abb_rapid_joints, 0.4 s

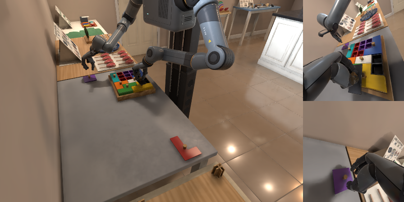R joints -15 50 -27 112 -3 -75 99, 416 -401 97, 1 0 -100, 55 -83 1, 32, tips 17 23 124, 26 71 125, 6 71 125, -13 40 66. L joints 17 50 -87 131 1 -45 29, 238 -20 117, 0 -2 -100, -34 94 -2, 5, tips 17 -35 123, 24 -56 125, 6 -57 124, -14 -43 56. Torso joints 888. Base. Camera 801 772 674, -50 -62 -61, -77 63 0
T_ROB_R: MoveAbsJ [-14.9,50.4,-27.3,111.6,-3.2,-74.7,99.0], vmax, fine, tool0;
T_ROB_R: g_MoveTo 31.8;
T_ROB_R: Set_thumb [16.9,22.5,123.7];
T_ROB_R: Set_index [25.7,70.5,124.9];
T_ROB_R: Set_middle [5.6,71.0,124.8];
T_ROB_R: Set_ring [-13.1,40.1,66.3];
T_ROB_L: MoveAbsJ [16.6,50.3,-87.4,130.6,0.9,-45.4,28.7], vmax, fine, tool0;
T_ROB_L: g_MoveTo 5.0;
T_ROB_L: Set_thumb [16.7,-35.3,123.4];
T_ROB_L: Set_index [24.3,-56.4,124.9];
T_ROB_L: Set_middle [5.6,-57.0,124.0];
T_ROB_L: Set_ring [-13.6,-43.0,56.1];
Set_torso [888.0];
Set_base [0.0,0.0,0.0];

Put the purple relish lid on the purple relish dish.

T_ROB_R: MoveAbsJ [-11.0,46.5,-28.4,101.7,-3.6,-71.9,100.9], vmax, fine, tool0;
T_ROB_R: g_MoveTo 32.0;
T_ROB_R: Set_thumb [16.7,21.9,123.7];
T_ROB_R: Set_index [25.6,70.7,124.8];
T_ROB_R: Set_ring [-13.1,40.2,66.3];
T_ROB_L: MoveAbsJ [12.6,41.3,-93.8,127.4,-6.4,-49.3,26.5], vmax, fine, tool0;
T_ROB_L: g_MoveTo 0.0;
T_ROB_L: Set_thumb [18.7,-49.8,118.9];
T_ROB_L: Set_index [23.3,-47.0,121.6];
T_ROB_L: Set_middle [5.6,-51.9,121.5];
T_ROB_L: Set_ring [-13.4,-42.4,56.5];
Set_base [0.0,0.1,0.0];
